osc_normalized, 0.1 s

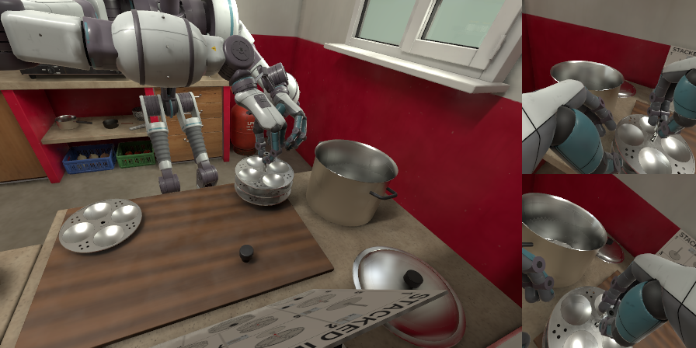R 698 82 149, 4 1 -100, 98 18 4, 7, tips 22 43 153, 34 70 155, 9 70 154. L 630 177 136, 38 -56 -74, -87 -49 -8, 37, tips 21 -29 154, 33 -86 155, 9 -87 155. Base. Camera 1163 -236 480, -68 45 -58, 50 86 8

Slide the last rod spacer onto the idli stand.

[-0.003, 0.000, -0.005, 0.000, 0.000, 0.000, 1.00, 0.000, 0.000, 0.000, 0.000, 0.000, 0.000, 0.000, 0.000, 0.000, 0.000, 0.000, 0.000, 0.000, 0.000, 0.000, 0.38, 0.000, 0.000, 0.000, 0.000, 0.000, 0.000, 0.000, 0.000, 0.000, 0.000, 0.000, 0.000]
